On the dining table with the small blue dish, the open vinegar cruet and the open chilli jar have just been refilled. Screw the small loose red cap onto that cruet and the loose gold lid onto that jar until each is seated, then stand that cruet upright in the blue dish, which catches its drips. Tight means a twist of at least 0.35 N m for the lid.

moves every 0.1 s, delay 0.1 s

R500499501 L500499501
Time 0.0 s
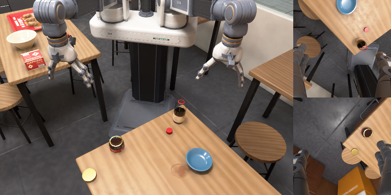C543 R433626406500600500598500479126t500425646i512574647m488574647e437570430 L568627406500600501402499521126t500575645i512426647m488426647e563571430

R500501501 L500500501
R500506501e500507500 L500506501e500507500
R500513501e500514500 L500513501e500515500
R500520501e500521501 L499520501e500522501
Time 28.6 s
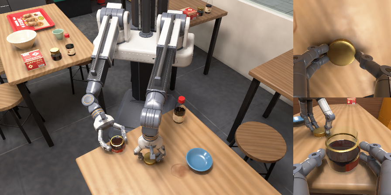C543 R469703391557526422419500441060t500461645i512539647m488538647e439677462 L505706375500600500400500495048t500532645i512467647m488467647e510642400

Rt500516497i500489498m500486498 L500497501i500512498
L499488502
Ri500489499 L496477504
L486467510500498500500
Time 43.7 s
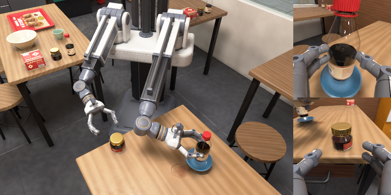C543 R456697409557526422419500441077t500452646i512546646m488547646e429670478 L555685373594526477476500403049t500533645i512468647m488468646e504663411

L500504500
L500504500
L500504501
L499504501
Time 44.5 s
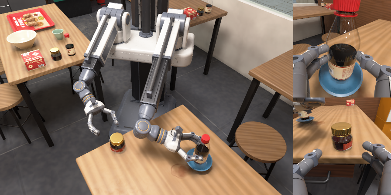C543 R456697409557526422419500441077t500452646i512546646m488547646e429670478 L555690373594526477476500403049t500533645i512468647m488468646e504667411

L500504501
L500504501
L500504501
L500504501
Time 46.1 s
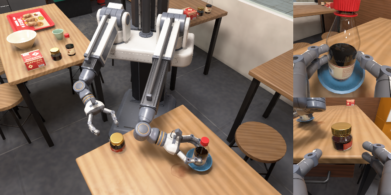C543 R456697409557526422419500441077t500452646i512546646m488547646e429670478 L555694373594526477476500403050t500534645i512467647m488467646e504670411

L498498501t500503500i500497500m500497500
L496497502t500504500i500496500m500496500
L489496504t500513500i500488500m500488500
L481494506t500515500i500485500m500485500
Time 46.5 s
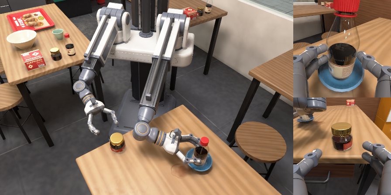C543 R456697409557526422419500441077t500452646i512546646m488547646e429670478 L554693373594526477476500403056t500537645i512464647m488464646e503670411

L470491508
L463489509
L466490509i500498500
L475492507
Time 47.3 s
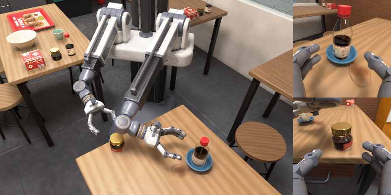C543 R456697409557526422419500441077t500452646i512546646m488547646e429670478 L535689378594526477476500403085t500552645i512449647m488450646e487666414

hold
hold
hold
hold
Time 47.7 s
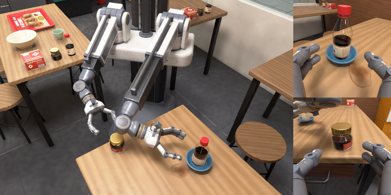C543 R456697409557526422419500441077t500452646i512546646m488547646e429670478 L535689378594526477476500403085t500552645i512449647m488450646e487666414

hold
hold
hold
hold
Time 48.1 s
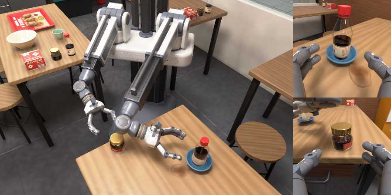C543 R456697409557526422419500441077t500452646i512546646m488547646e429670478 L535689378594526477476500403085t500552645i512449647m488450646e487666414

done
